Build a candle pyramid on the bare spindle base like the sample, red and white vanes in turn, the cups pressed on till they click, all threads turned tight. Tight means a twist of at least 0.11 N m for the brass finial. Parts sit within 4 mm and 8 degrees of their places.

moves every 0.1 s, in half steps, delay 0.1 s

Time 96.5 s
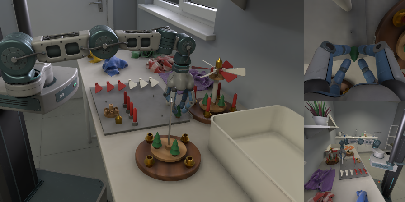C527 R530626484500600500582500442030t500476657i524500658m500525658r475500657e461555465

Rt500504500i495500500m500495500r505500500e501510496
Rt500504500i495500500m500495500r505500500
Rt500505500i495500500m500495500r505500500
Rt500505500i495500500m500495500r505500500
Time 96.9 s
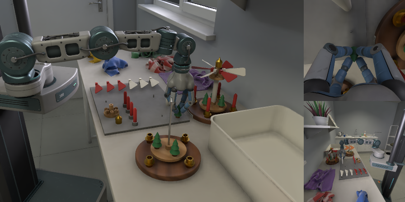C527 R530626484500600500582500442019t500481657i518500658m500519658r481500657e461556465

Rt500505500i495500500m500495500r505500500
Rt500501500i499500500m500499500r501500500
Rt500502498i494500497m500494497r505500497
R499500498t500505496i490500494m500489494r510500494
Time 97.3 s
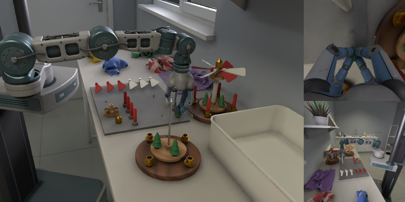C527 R530626484500600500582500442014t500484658i516500658m500516658r483500658e461556465

R499484498t500508496i487500493m500487493r513500493
R498466494500502500500t500507497
R494458477498510501500
R489458453494518500500
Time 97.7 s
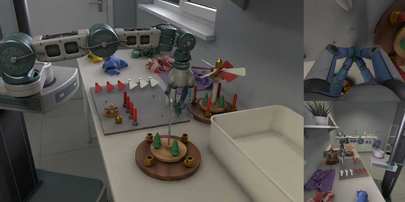C527 R530622482500600500581500441011t500485657i515500657m500515657r484500657e460554465

R486458421489532499500
R486460396485546500500
R485464378484554502500
R485470371485556504500
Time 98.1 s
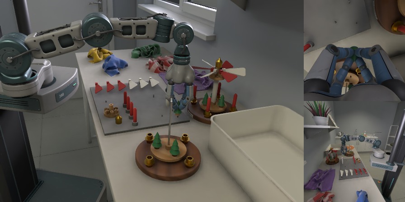C527 R527612460499600491558494419011t500485657i515500657m500515657r484500657e457542461

R485476371485556504500
R487486377485552506500
R487504402487540506500
R490520434491528505500
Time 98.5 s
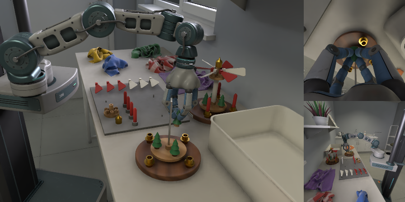C527 R524609437491598485528488405011t500485657i515500657m500515657r484500657e461536455

R493518467
R499508490498504501500
hold
R500500500
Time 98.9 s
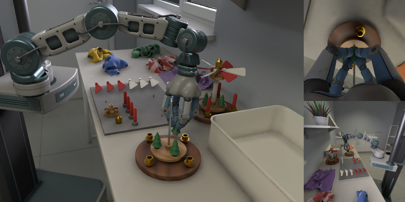C527 R523612431488598483519486403011t500485657i515500657m500515657r484500657e464536452

R499502498
R497510497
R497518497500498500500
R497520497
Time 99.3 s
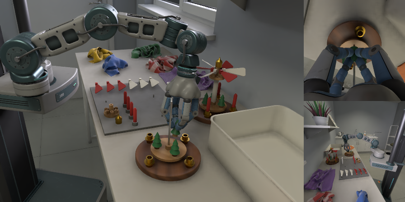C527 R522613430488598483519485403011t500485657i515500657m500515657r484500657e463537452

R499516498
R500512500
R501512502
R498508499
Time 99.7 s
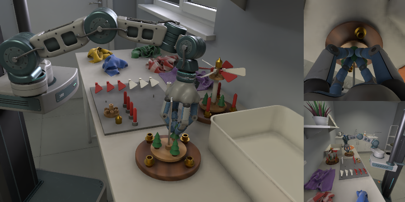C527 R522616430488598483520486403011t500485657i515500657m500515657r484500657e463539451

R496506495
R496506493
R496506493e499510496
R496506495
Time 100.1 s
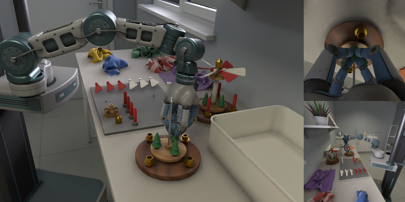C527 R522618429489598483520486403011t500485657i515500657m500515657r484500657e462541451

R495506495
R493504498500492500500
R494502500500484500500
R494500500498488501500
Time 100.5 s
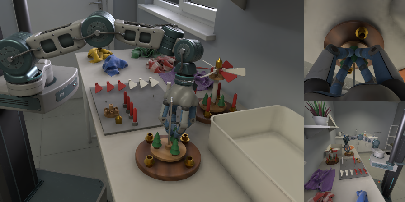C527 R521619429490598483526486404011t500485657i515500657m500515657r484500657e460542450

hold
R497502497
hold
hold
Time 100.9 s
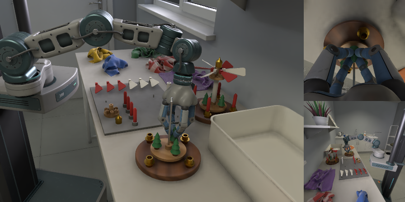C527 R521619429491598482528485405011t500485656i515500657m500515657r484500657e460541451

R497500497t500504498i492500495m499491495r509500495
Rt500501500i497500499m500497499r503500499
Rt500499500i501500500m500501500r499500500
Rt500497500i503500500m500503500r497500500
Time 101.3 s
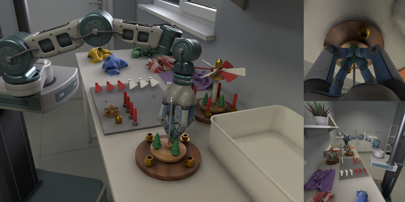C527 R521618429490598482527485405013t500484657i516500657m500516658r483500658e460541451

R499500498t500495500i505500500m500505500r495500500
Rt500489500i511500500m500511499r490500499
Ri511500501m500509500r492500500
Rt500495501i506500500m500505500r495500500
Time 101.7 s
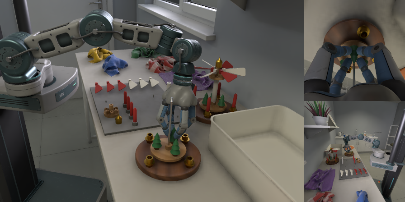C527 R520619429490598482527485405032t500474657i525500657m500525657r475500657e460541450

hold
Re499484498
Re501464496
Re501456496
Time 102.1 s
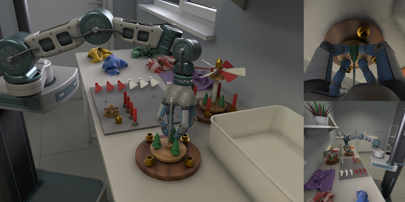C527 R520619429490598482527485405034t500473658i526500657m500526658r474500657e460540450

Re503458497
Re510460499
Re509460502
Re514462505
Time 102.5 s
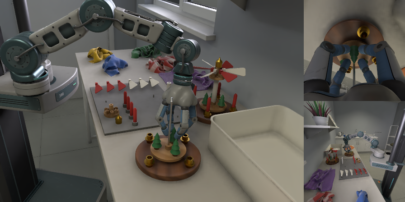C527 R520619429490598482527485405034t500473658i526500657m500526658r474500657e461531450

Re514464506
R500496500e515468508
R502474506e506468513
R504446513e494470516
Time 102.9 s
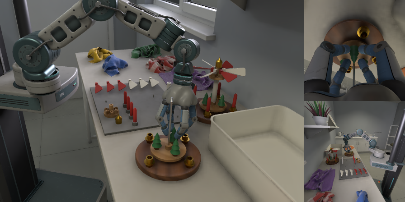C527 R521618429490598482527485405034t500473658i526500657m500526658r474500657e464523451

R495440533504504499500e481466516
R478452554507512496500e466462512
R456470574509522495500
R434480585510532493500
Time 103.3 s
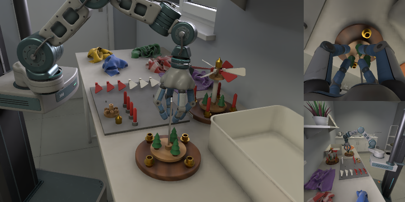C527 R516606440492599487519488402034t500473658i526500657m500526658r474500657e456513455

R420490585510540493500
R411494583512546490500
R408502579512546490500
R409508577510544491500
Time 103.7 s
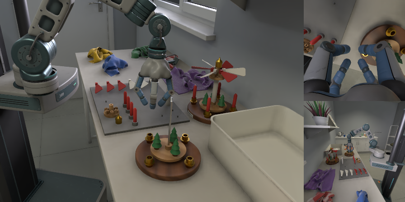C527 R498605458496600496486495401034t500473658i526500657m500526658r474500657e439503456

R428520562508536492500
R453532540505524495500
R476526519504512499500
hold
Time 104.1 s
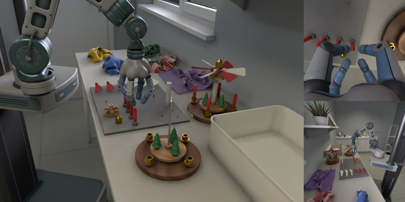C527 R487610468501600499468499405034t500473658i526500657m500526658r474500657e431500457

hold
hold
R499526498
R499550498
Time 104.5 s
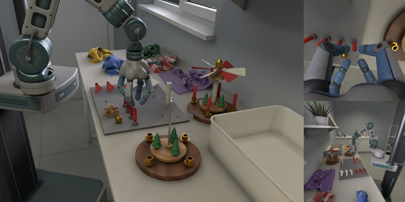C527 R487610468500600500468500405034t500473658i526500657m500526658r474500657e431500457

R500562500
R500562500e535526505
R498552501
R499538498
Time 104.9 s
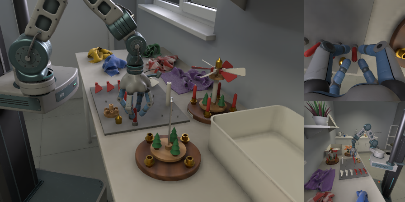C527 R487624468500600500468500405034t500473658i526500657m500526658r474500657e439504458

R500520500
hold
hold
hold
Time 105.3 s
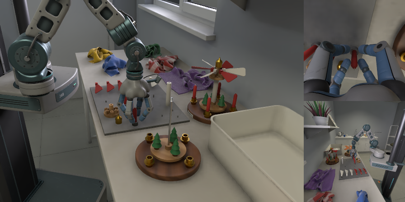C527 R487627468500600500468500405034t500473658i526500657m500526658r474500657e442506459

Rt500506500i496500500m500495500r505500500
R500502500
Rt500506500i496500500m500495500r505500500
Rt500506500i496500500m500495500r505500500
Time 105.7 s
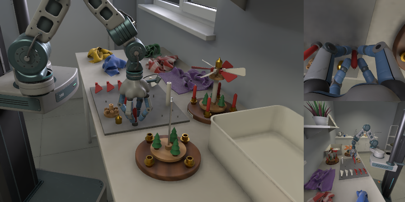C527 R486628468500600500468500405025t500478658i523500657m500522658r477500657e442506459

Rt500506500i496500500m500495500r505500500
Rt500506500i496500500m500495500r505500500
Rt500506500i496500500m500495500r505500500
Rt500506500i496500500m500495500r505500500
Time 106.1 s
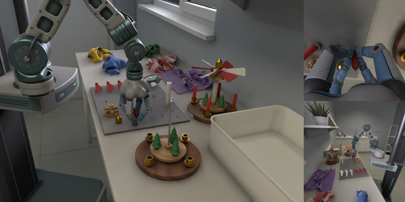C527 R487628468500600500468500405012t500486658i519500657m500517658r484500658e442507459

Rt500501499i496500500m500499499r505500500
Ri496500500r501500500
R500498500i495500500
R502480499t500505498i498500498m500494497r505500497
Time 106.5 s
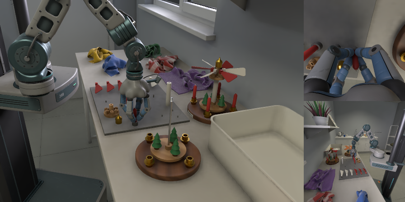C527 R487627468500600500468500405012t500486658i515500658m500517658r485500658e442506459

R507462496t500508497i494500496m500489496r511500495
R535448476500496500500t500508497i493500496m500489496r511500495
R566446455500490500500i493500496
R592454435500486500500t500508497i492500496m500488495r511500495
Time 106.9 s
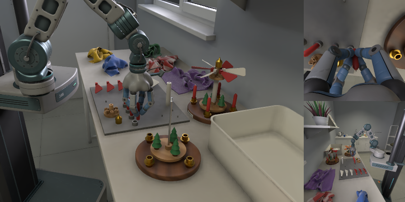C527 R494617463500600500471500404009t500488658i515500657m500516658r486500658e440505456

R604464426500484500500t500508496i490500495m500487494r512500494
R609470420500484500500t500509496i489500495m500486493r513500493
R608474418500484500500
R603476413499484498500
